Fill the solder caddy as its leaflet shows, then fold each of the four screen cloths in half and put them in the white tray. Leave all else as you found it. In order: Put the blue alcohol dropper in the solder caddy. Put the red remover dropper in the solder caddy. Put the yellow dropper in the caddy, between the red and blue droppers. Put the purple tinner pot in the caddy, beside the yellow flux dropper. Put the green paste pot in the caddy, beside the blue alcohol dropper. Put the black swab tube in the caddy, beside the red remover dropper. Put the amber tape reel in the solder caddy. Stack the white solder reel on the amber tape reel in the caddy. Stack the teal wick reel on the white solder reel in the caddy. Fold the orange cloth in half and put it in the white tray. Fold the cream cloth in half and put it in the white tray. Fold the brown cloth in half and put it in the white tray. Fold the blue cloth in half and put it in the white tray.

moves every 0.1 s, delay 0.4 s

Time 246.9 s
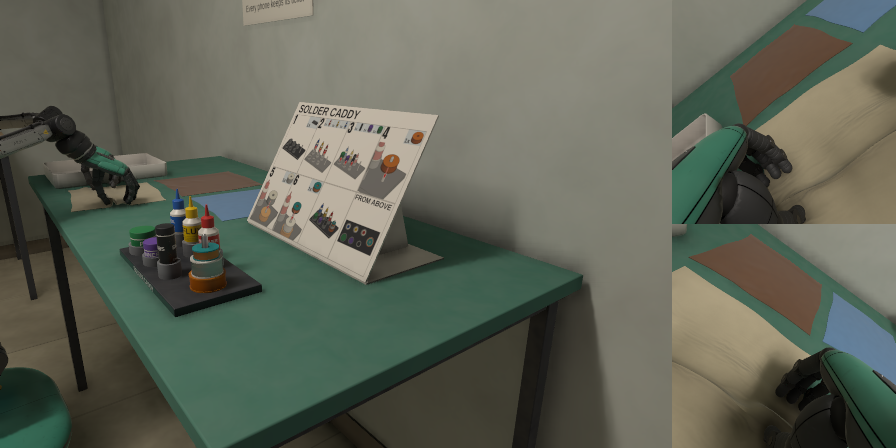C518 R359584549495600508583499556029t516527623i521570625m504573625r487569622l472571609e311544452 L332583592507600494414503449031t516474623i521430625m504427625r487430622l473428609e222536592

Rt500497501i500501501 Lt499507503l500503500
Rr500499500l500499500 Lm500501501r500503500l500503500
Lt500503501
Lt500502501i500499501r500502500
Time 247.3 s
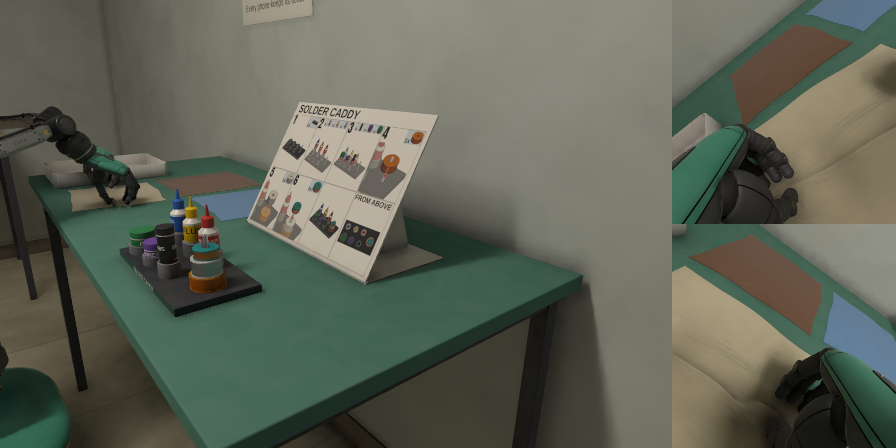C518 R359585549495600508583499556027t515529624i521569625m504572625r487566622l472568609e311544452 L332583592507600494414503449016t516464622i521435624m504431624r487434622l472432609e222536592

Lt500502501l500501500
Rt500498501
Lm500501500r500501500l500501500
Rt500497500i500501500m500499500r500502500l500502500 Lt500504500i500499500m500499500r500498500l500498500
Rt500495500i500502500m500501501r500506500l500505500 Lt500508500i500496500m500497500r500493500l500493500
Rt500493500i500503500m500502500r500508500l501508500 Lt500510500i500494500m500495500r500490500l500490500
Ri500503500 Lt500509500m500495500r500491500l500491500
Rt500495500 Lt500508501m500495501
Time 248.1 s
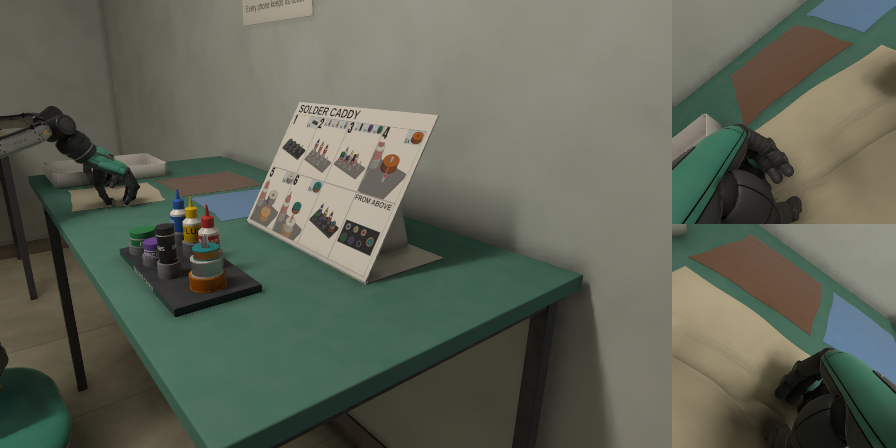C518 R359584549495600508583499556028t515527624i521570626m504571625r487565622l472567609e311544452 L332583592507600494414503449022t515469624i521433625m504432625r487438622l472436609e222536592

Rm500502501l500501500 Lt500506501m500496501
Lt500506501
Rt499494501i500502500m499505501r500503500l500503500 Lt500507500i500498500m499495500r500498500l500498500
Rt499493501i500503500m499507501r500504500l500504500 Lt500509500i500497500m499493500r500497500l500497500
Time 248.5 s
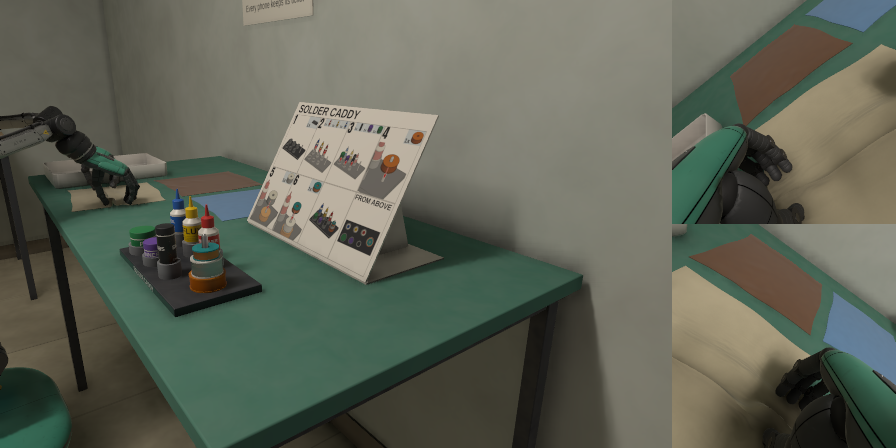C518 R359585549495600508583499556035t515522624i521573626m504572625r487573622l473575609e311544452 L332583592507600494414503449035t515477624i521427625m504428625r487427622l472425609e222536592

Rt499493500l500503500
Rm500506501 Lt500507500m500496500
Rt500494500i500502500m500506501r500502500l500502500 Lt500508500i500497500m500495500r500496500l500496500
Rt500494500i500503500m500508501r500503500l500503500 Lt500508500i500497500m500495500
Rt500495500i500503500m500509501 Li500497500
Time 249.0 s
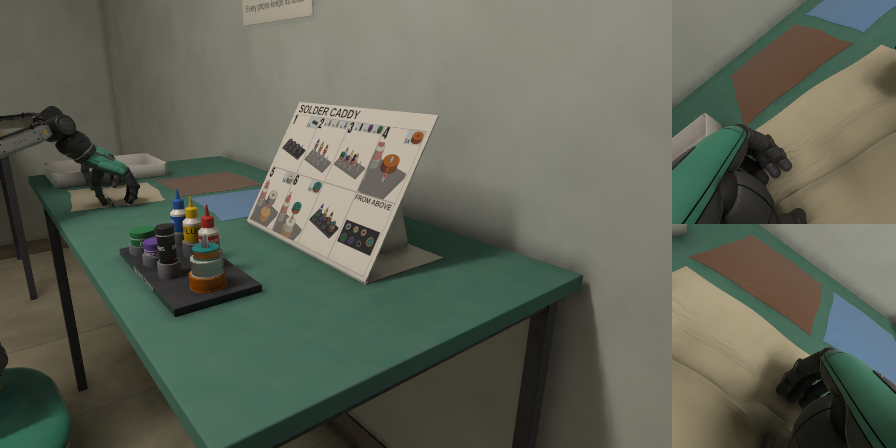C518 R359584549495600508583499556043t515518625i521576626m504576625r487577622l473579609e311544452 L332583592507600494414503449045t515483624i521425625m504422625r487424622l472422609e222536592

Rt500496500 L500501500m501498500
Rt500495500i500504500m500509501r500503500l500503500 Lt500507500i500496500m501496500r500496500l500496500
Rm500509501r500504500l500504500
Rt500496500i500504500m500510501r500504500l500504500 Lt500508500i500496500m500498500r500496500l500496500
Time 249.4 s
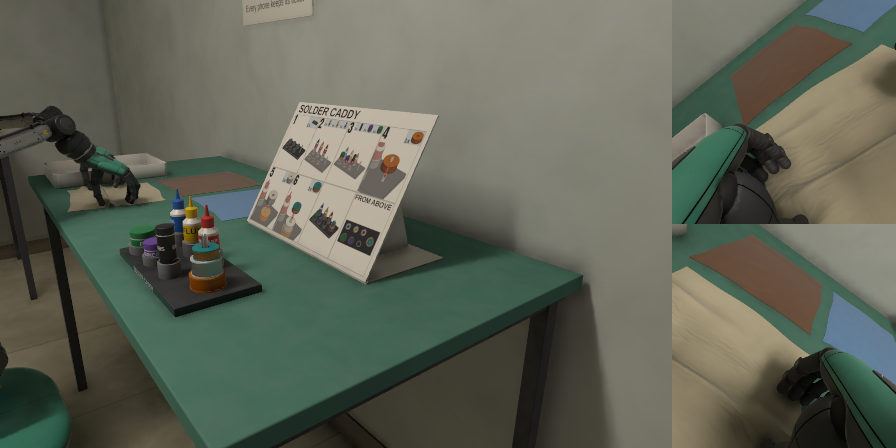C518 R358584549495600508583499556052t515512624i521578626m504579625r487579622l473581609e311544452 L332583592507600494414503449054t515488624i521421625m503417625r487420622l472418609e222536592

Rt500495500i500504500m500511500r500505500l500504500 Lt500509500i500496500m500499500r500496500l501499500
Rt500497500m501511500 Ll501498500
Rt500501500
Rt500499500i500504500m500509500r500504500l500503499 Lt500508500i500496500m500497501r500496500l500497499
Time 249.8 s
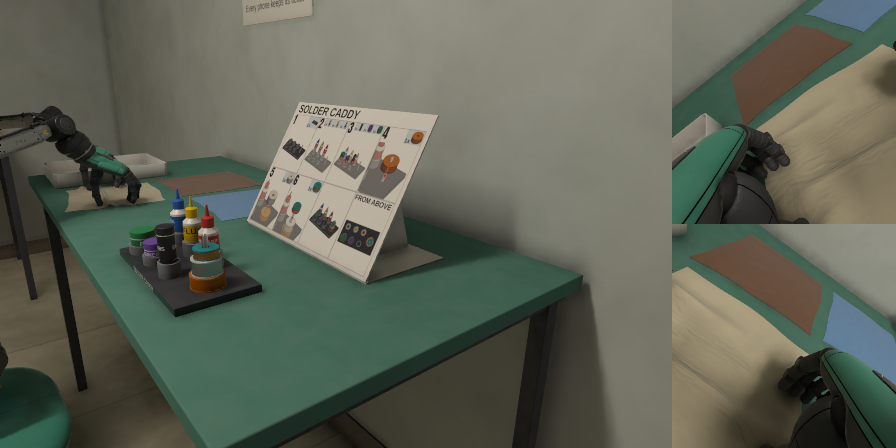C518 R358584549495600508583499556061t515507624i521582626m504583625r487583622l472585609e311544452 L332583592507600494414503449061t515491624i521418625m504414625r487417622l472414609e222536592

Rm500508500 Lm500497500l500497499
Rt500498500 Lt500507499
Rm500504500 Lt500505499
Rt501500500m500503500r501499500l500499500 Lt500498500i500502500m500502500r500504500l500504501
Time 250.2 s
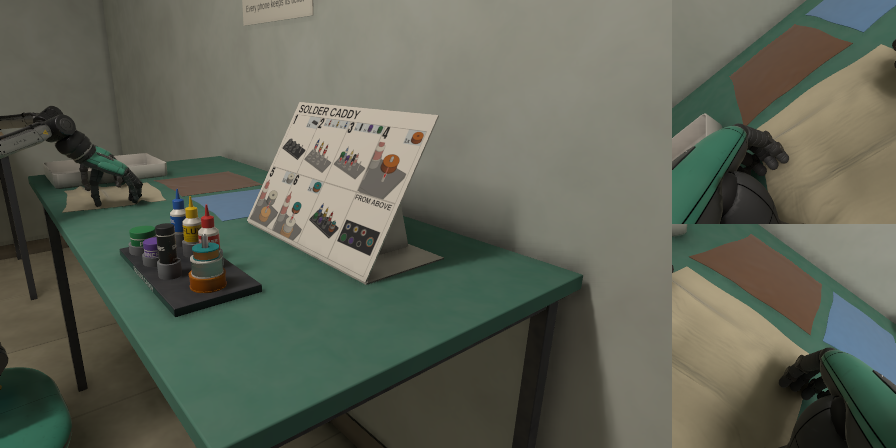C518 R358585549495600508583499556068t515505624i521586626m505590625r487587622l472589609e311544452 L332583592507600494414503449067t515496624i521414626m504413625r487413622l473412609e222536592

Rt500507500i500497500m500498500r501497500l500498501 Lt500489501i500506500m500504500r500507500l500506501
Rt501514500i500494500m500495501 Lt500482500i500509500m500506500
Rt501518499i500492500m500493500 Lt501484500r500504500l500503500
Rt501514499i500494500m500493500r500497500l500497500 Lt501489500m500504500r500504500l500503500
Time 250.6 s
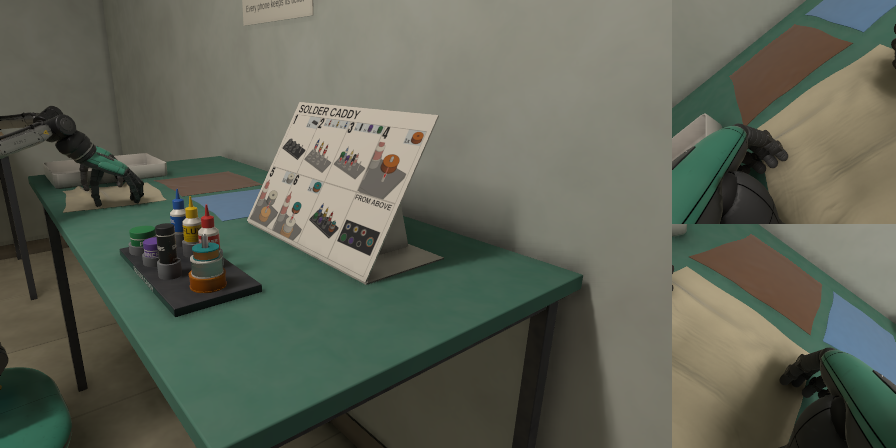C518 R359585549495600508583499556073t515505624i521589626m504596625r487590622l472591608e311544452 L332583592507600494414503449073t515499624i521411626m504411625r487410622l473409608e222536592

Rt500507499i500495500m500493500r500494500l500494500 Li500503500m500504500r500507500l500506500
Ri500496500m500493500r500492500l500492500 Lt500495500m500504500l500506500
Rt499499500m500493500r500493500l500494500 Lt500496500i500501500r500505500l500505500
Rr500495500l500495500 Lt500497500
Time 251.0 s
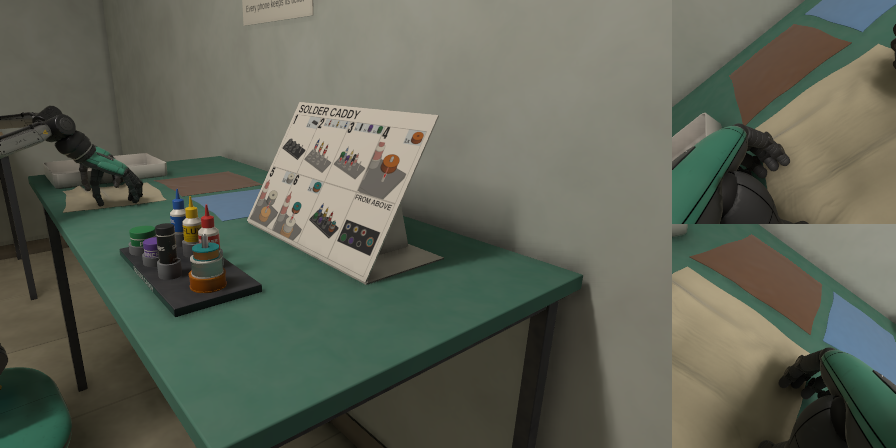C518 R358584549495600508583499556054t516518624i521582626m504592625r488587622l472589609e311544452 L331583592507600494414502449057t515490625i521420626m504417625r487417622l473415609e222536592

R500501500499500500500t500498500m500495500r500496500 Ll500502500
Rl500498500 Lt500498500i500499500
R500499500t500498501 L501500501
R500496500l500499500 L500497501
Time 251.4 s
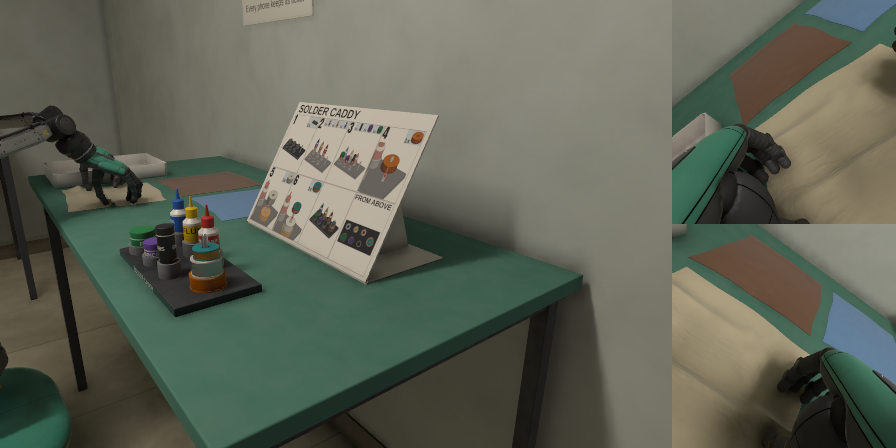C518 R359584549496600508583499556046t516522624i521578626m504587625r488580622l472581609e311544452 L331583592506600493414502449055t515491625i521422626m504420625r487424622l473422609e222536592

R501493500t500498501m499498500l501500500 L501493501t500498500i500499500m499500500l500499500
R503489502t500494500i500504500m499501500r499505500l500505500 L503489502t500501500i500497500m500497500r500495500l500496501
R504489503t500491500i500507500m500503500r500509500l501507500 L505489503t500503500i500494500m500494500r500490500l500490500
R506492504t500490500i500508500r500510499l500507500 L506492504i500494500m500493500r500489500l500490500
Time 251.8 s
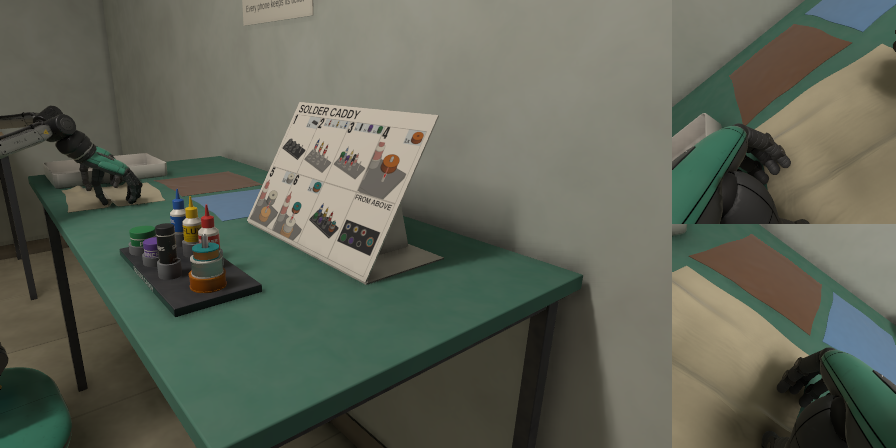C518 R359584549496600507583499556047t515520624i521578626m505585625r488576622l472578609e311544452 L332583592506600494414502449056t515491625i521421626m504421625r487425622l473424609e222536592

R506495504m500502500 L506495504l500493499
R505498503l500502500 L505497503m500498500
R503499502m500501500r500501500l500502500 L503499502
Rl500502500 Ll500499500
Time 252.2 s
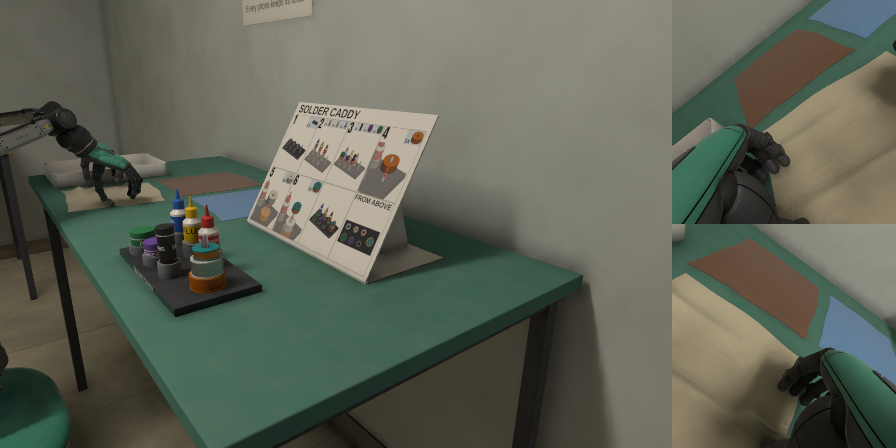C518 R359581550496600507583500556054t515514625i521581626m504584625r487580622l472582609e312544454 L333579593507600494414503449058t515490625i521418626m504418625r487420622l472419610e223536593

Rl500502500
hold
hold
R500501500t500504500i500496500m500495500r500495500l500497500 L502500501t500497500i500504500m500505500r500504500l500504500
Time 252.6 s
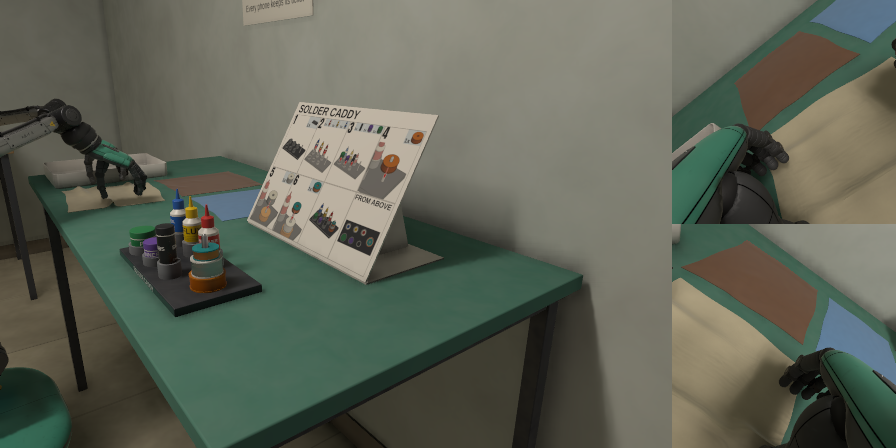C518 R362580551495600507583500556063t515507625i521586626m504586625r488586621l473587609e313544455 L335578594507600494414503449064t515492625i521414626m504414625r487413622l472412609e225536594

L504501503
R499502499t500504500i500496500l500497500 L505502503t500497500i500504500r500504500l500504500
R499503499i500499500m500499500l500498500 L504503503t500501500i500500499m500500501
R500504500t500511499i500495500m500497500 L502504502t500494500i500503500m500502500
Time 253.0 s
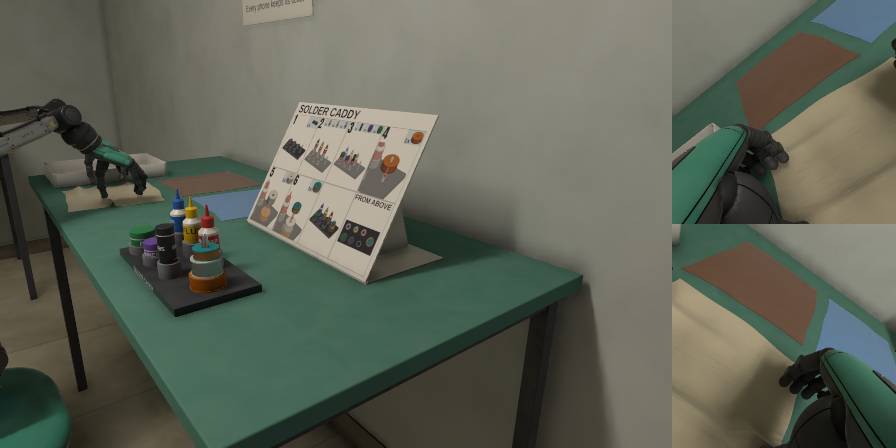C518 R362580551495600507583500556064t515507625i521586626m504586625r488587621l472589609e313544455 L335578594507600494414503449064t515492625i521414626m504414625r487413622l472411609e225536594

R500505500t500501500i500499500m500499500 L500505501t500499500i500501500m500501500
R500506500m500501500 L500506500t500497499i500503500m500502499
R500506500m500501500 L500506500t500501500i500499500m500499500
R500505500 L500505500m500499500
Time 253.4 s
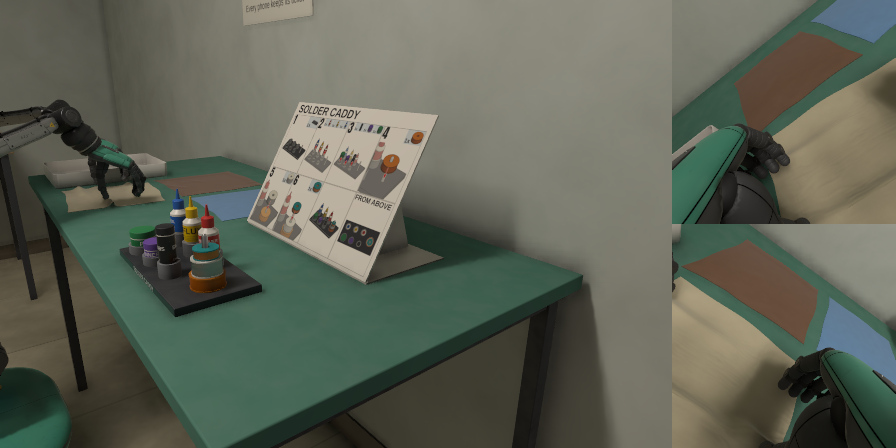C518 R361581551495600507583500556055t515512625i521582626m504582625r488582621l473585610e313544455 L337579596507600494414503449057t515490625i521418625m504418626r487418622l472416609e227536594

R500504500 L500504500
R500504500 L500504500
R500503500
L500501499
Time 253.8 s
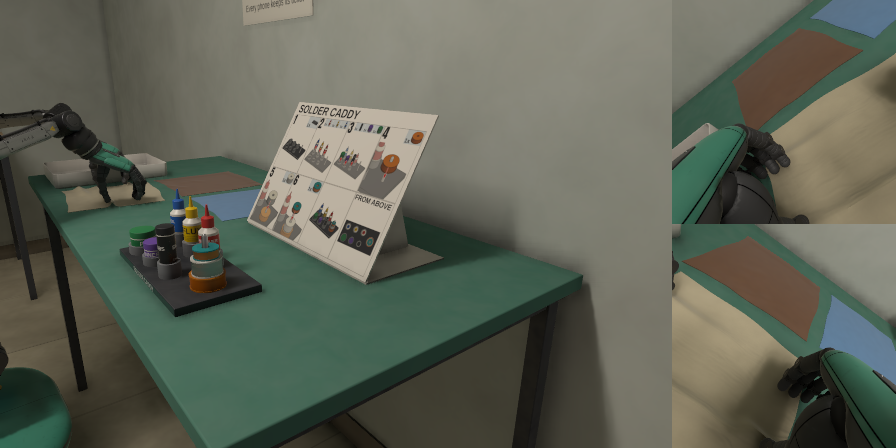C518 R362583551495600507583500556053t515513625i521581626m504581625r488582621l473584610e313544455 L337581596507600494414503449053t515488625i521420625m504419625r487418622l472416610e227536593

hold
Lt500499499
L500501500
Rt500502500i500498500m500498500r500497500l500499500 Lt500497500i500503500m500503500r500503500l500502500
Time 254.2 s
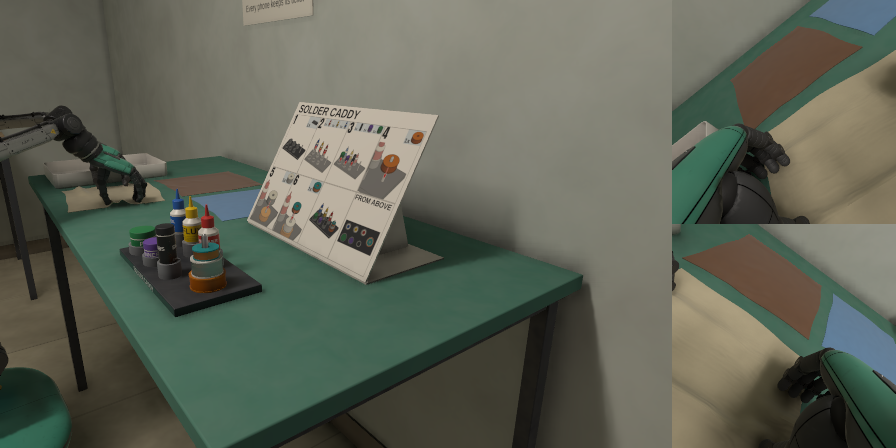C518 R362584551495600507583500556054t515512625i521581626m504581625r488582621l473584610e312544455 L337583596507600494414503449054t515488624i521419625m504418625r487418622l472416610e227536593

Rt500508499i500496499r500494500l500494500 Lt500491500i500505500r500506500l500506500
Rt501516498i500492499m500496500r500494500l500494500 Lt501480498i500510499m500505499r500506500
Rt501521496i500490498m500494499r500495500l500494500 Lt502474495i500512498m500507499r500505500l500505500
Rt501517497i500490499m500492499r500495500l500495500 Li500511499m500508499r500505500l500505500
Rt500508498m500493499r500494500l500494500 Lt500493499m500507500r500507500l500507500
Rt499499501i500498501m500495500r500494500l500494500 Lt498518504i500492502m500499501r500498500l500497500
Rt499495502m500496501r500494500l500494500 Lm500496501
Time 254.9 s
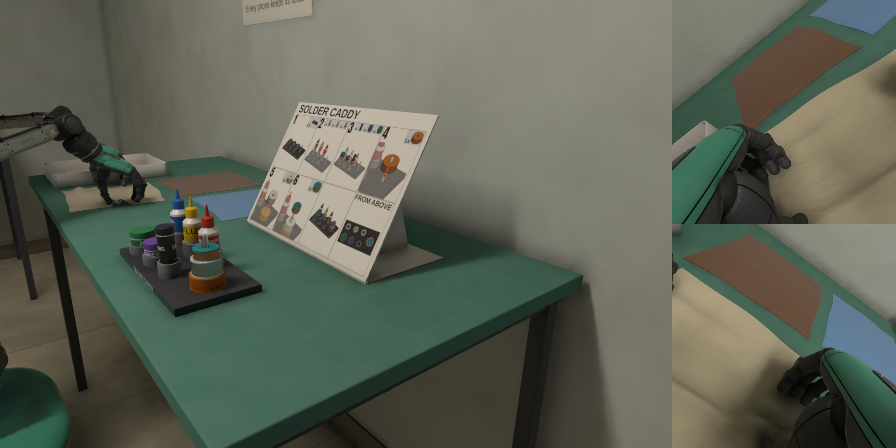C518 R361584551496600507583499556039t516523623i521575625m504580625r488576621l473578610e312544455 L337583596507600494414503449037t515476624i521426625m504422625r487423622l472422610e227536593

Rt499494502 Li500491501m500495501
Rm500497500r500497500l500497500 Lt500508501m500496501
Rr500497500l500497500 Lt500506501m500497501
R500500500t500498501 L500500500t500506500
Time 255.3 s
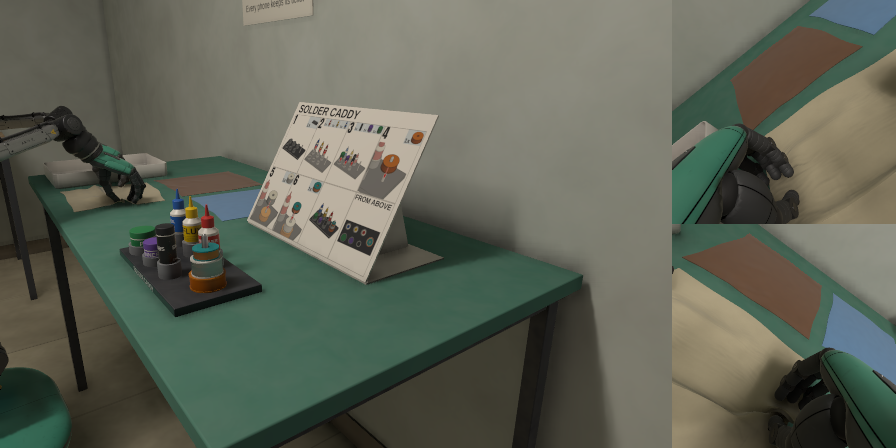C518 R362585551496600507583500556021t516534621i521567624m504573624r488570621l472572610e312544455 L337583596507600494414503449022t516467622i521433625m504427625r487428622l472426610e227536593

Rt500498501 Lt500506500
Rt500498501i500501500
hold
hold
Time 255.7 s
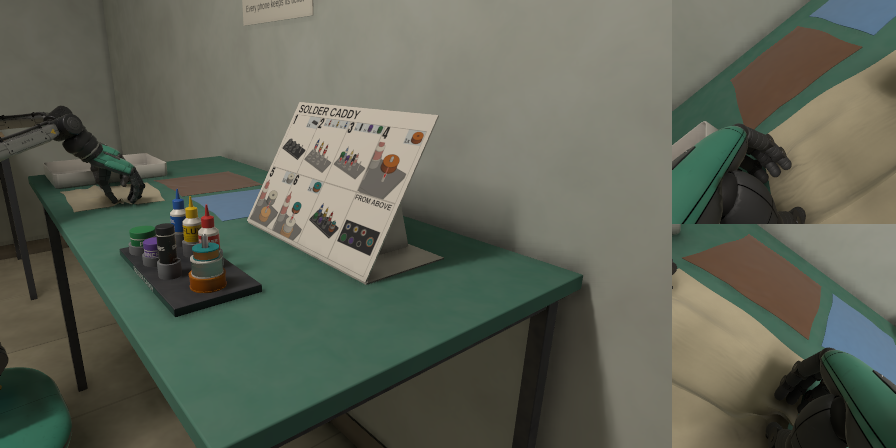C518 R362584551496600507583499556026t515529623i521568625m504571625r488565621l472567610e312544455 L337582596507600494414503449042t515481625i521424626m504423626r487423622l472421610e227536593

Lm499499500
Rt500499500m500499500 Lt500501500
L500500500
L499498500t501500500
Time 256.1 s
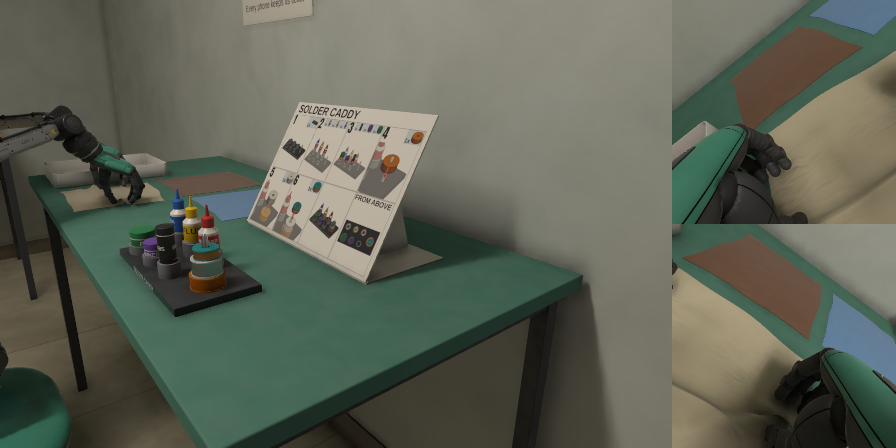C518 R362584551495600507583500556028t515527624i521568625m504570625r488564621l472566610e313544455 L337582596507600494414503449047t515485624i521424626m504423626r487423622l472421610e227536593

L498497499501500499500
Rt500499500 L497498498501500498500t500499500m501501500
L496499497t500498500
L496500498501500499500
L497501499
R500501500 L499502499
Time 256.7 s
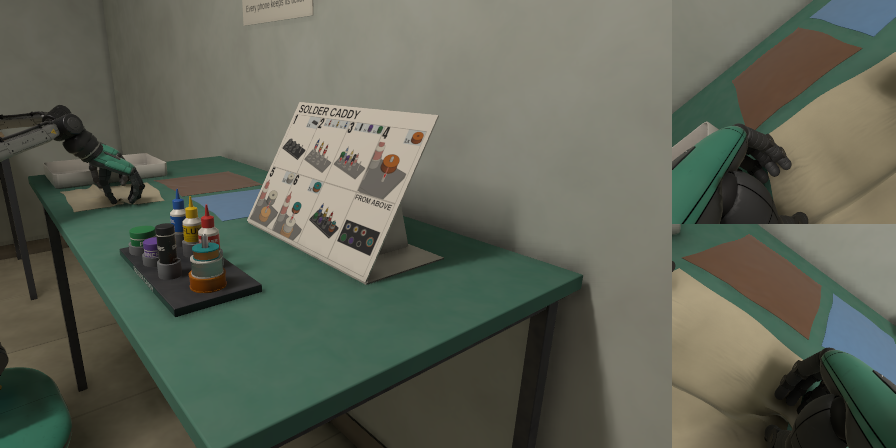C518 R362584551495600507583500556028t515526624i521569625m504570625r488564621l472566610e313544455 L336582595508600495414504449047t515485624i521424626m503422626r487423622l472421610e226536593

L500503500
Lt499501500
L500502500t499501500
hold
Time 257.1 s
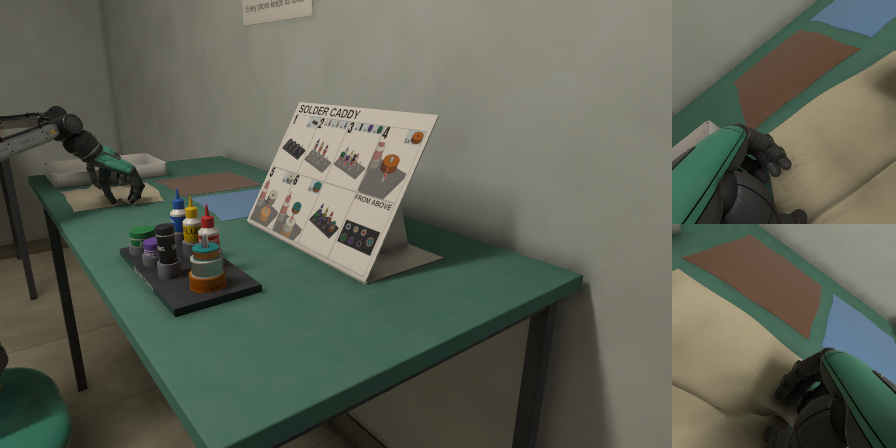C518 R362584551496600507583500556028t515526624i521569625m504570625r488564621l472566610e313544455 L335582595509599496414506449043t516482624i521424626m504423626r487423622l472421610e224536592

hold
Lt499499501i500502500m500502500r500502499l500501500
Rr500501500l500501500 Lt500496500i500503500r500506499l500506500
Rt500499500r500503500l500503500 Lt500499500m500502500r500502500l500500499
Rt500498500r500505500l500505500 Lt500496499i500503499m500502499r500504500l500504500
Ri500501500r500505500l500505500 Lt501487498i500507499m500504499r500504500l500505500
Lt500499500i500501500m500501500r500501500l500503500
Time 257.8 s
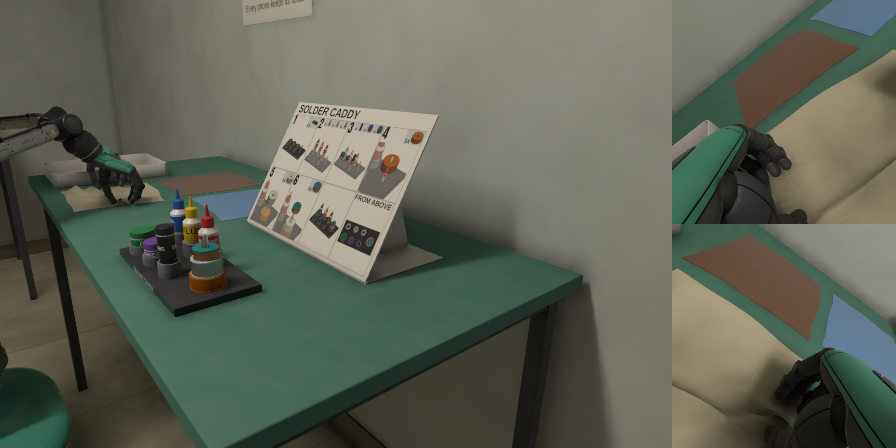C518 R362584551496600507583499556028t515526624i521569625m504570625r488564621l472566610e313544455 L335582595509599495414506449043t515482624i521424626m504424626r487424622l472421610e224537592

Rt500498501 Lt500491499i500504500m500502500r500503500l500504500
Lt499501500i500498500r500497500l500498500
Rt500500501i500499501m500498501r500498500l500499500 Lt499500500i500501500m500502500r500501500l501500500
Rt500504499i500499500m500499500r500495500l500495500 Lt500499500m499500500r500503500l500503500
